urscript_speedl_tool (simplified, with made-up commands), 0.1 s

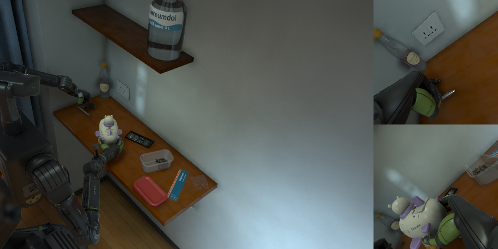R -226 1191 1294, -29 11 95, 96 3 29, 73, tips 16 3 125, 22 92 126, 4 90 125, -12 85 121, -28 104 102. L -422 1231 1587, -1 100 0, -61 0 -79, 0, tips 28 -49 84, 17 -51 126, 6 -44 77, -10 -41 70, -24 -39 65. Base. Camera 1271, 9 62 78, 99 -14 0

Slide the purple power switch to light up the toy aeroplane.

right: speedl(in_tool([0.000, 0.000, 0.000, 0.00, 0.00, 0.00]), a=5)
right: rq_move(101)
right: set_thumb([0.000, 0.000, 0.000])
right: set_index([0.000, 0.000, 0.000])
right: set_middle([0.000, 0.000, 0.000])
right: set_ring([0.000, 0.000, 0.000])
right: set_little([0.000, 0.000, 0.000])
left: speedl(in_tool([0.000, 0.000, 0.000, 0.00, 0.00, 0.00]), a=5)
left: rq_move(255)
left: set_thumb([0.001, -0.002, -0.019])
left: set_index([0.000, 0.021, -0.006])
left: set_middle([0.000, 0.000, 0.000])
left: set_ring([0.000, 0.000, 0.000])
left: set_little([-0.006, -0.005, -0.028])
set_base([0.000, 0.000, 0.00])
